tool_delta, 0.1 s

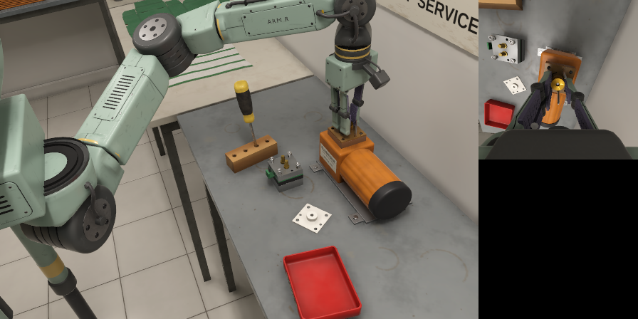R 166 529 723, 0 100 0, 85 0 52, 23. Base. Camera 665, -7 64 76, 99 11 0

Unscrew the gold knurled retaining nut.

R500499500500500459510 B500500500
